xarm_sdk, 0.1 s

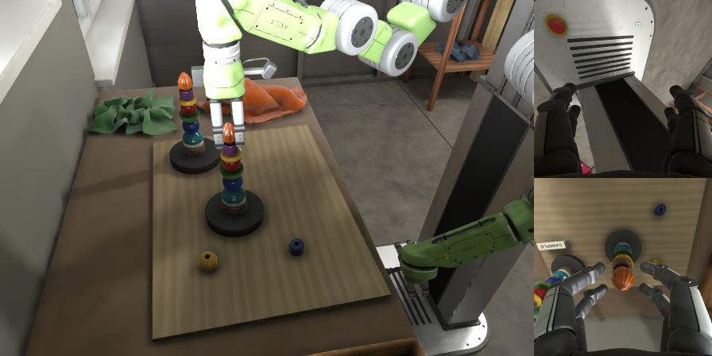R 588 59 1043, 0 0 -100, 2 100 0, 48, tips 19 -32 147, 18 32 146, -18 32 147, -18 -32 147. L 88 67 507, -33 -46 -82, 4 -88 48, 126, tips 18 74 147, 18 -74 147, -18 -74 147, -18 74 147. Base. Camera 624 698 1489, -13 -74 -66, -99 17 0
right.set_servo_cartesian([588.3, 59.0, 1043.5, -179.9, -0.2, 178.6])
right.set_gripper_position(323)
right.move_thumb(18.6, -32.0, 146.8)
right.move_index(18.4, 32.0, 146.2)
right.move_middle(-18.4, 32.0, 146.9)
right.move_ring(-18.4, -32.0, 146.8)
left.set_servo_cartesian([88.3, 67.1, 507.5, 150.0, 17.8, -7.7])
left.set_gripper_position(850)
left.move_thumb(18.4, 74.0, 146.6)
left.move_index(18.4, -74.1, 146.5)
left.move_middle(-18.4, -74.1, 146.5)
left.move_ring(-18.4, 74.1, 146.5)
base.move(0.0, 0.0, 0.0)

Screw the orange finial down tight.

right.set_servo_cartesian([588.3, 59.1, 1043.7, -179.9, -0.3, 206.6])
right.set_gripper_position(328)
right.move_index(18.4, 32.9, 146.1)
right.move_middle(-18.4, 31.9, 147.0)
right.move_ring(-18.4, -32.7, 146.2)
left.set_servo_cartesian([88.4, 67.2, 507.5, 150.0, 17.8, -7.7])
